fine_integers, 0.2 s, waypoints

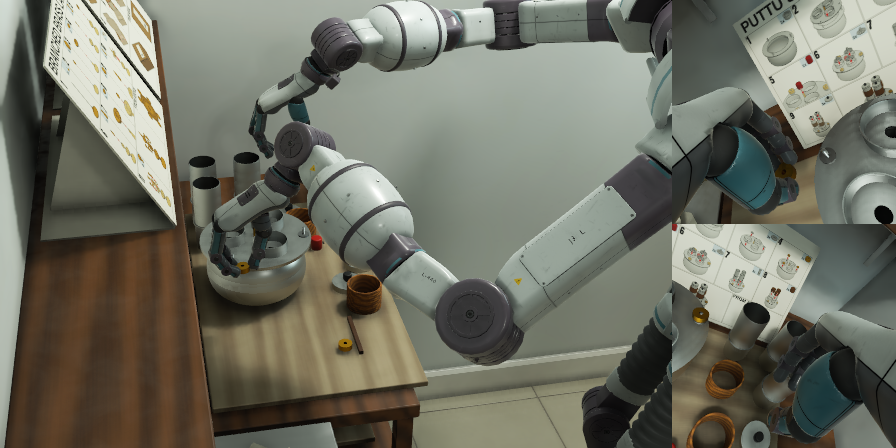R 782 -269 205, -1 0 -100, 100 6 -1, 32, tips 21 31 153, 34 84 155, 9 84 154. L 793 105 160, 0 -1 -100, -89 -45 1, 16, tips 22 -38 153, 34 -73 155, 9 -75 154. Base. Camera 452 1608 1174, 10 -85 -52, -99 -12 1
78234,-26930,20489,-21531,-22802,140,3214,2088,3148,15334,3361,8401,15488,910,8404,15422,79347,10542,15957,26729,-16373,24,1571,2166,-3826,15296,3371,-7349,15480,915,-7524,15431,0,0,0

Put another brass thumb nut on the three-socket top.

78211,-26928,20477,-21526,-22801,130,3218,2098,3126,15337,3358,8370,15486,909,8412,15419,81202,7358,17857,28037,-14280,-27,126,2260,-4667,15090,3270,-6805,15376,902,-7177,15306,-3,19,2
